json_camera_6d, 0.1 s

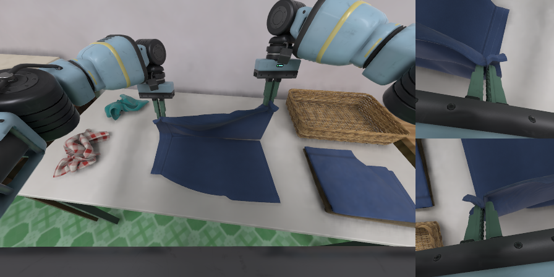R 197 -121 476, 0 85 53, -100 0 0, 5. L -176 -86 557, -1 84 54, -100 0 -1, 6. Base. Head 0 50. Camera 542, 0 -64 -77
{"right": {"position": [0.197, -0.121, 0.476], "rotation": [0.000, 0.535, -0.845, -1.000, 0.004, 0.002], "gripper": 0.005}, "left": {"position": [-0.176, -0.086, 0.557], "rotation": [0.004, 0.538, -0.843, -1.000, -0.005, -0.008], "gripper": 0.006}, "base": [0.000, 0.000, 0.000], "head": [-0.002, 0.872]}

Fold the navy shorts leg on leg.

{"right": {"position": [0.197, -0.104, 0.479], "rotation": [0.002, 0.522, -0.853, -1.000, 0.005, 0.000], "gripper": 0.005}, "left": {"position": [-0.177, -0.074, 0.560], "rotation": [0.004, 0.516, -0.857, -1.000, -0.005, -0.008], "gripper": 0.006}, "base": [0.000, 0.000, 0.000], "head": [-0.002, 0.872]}
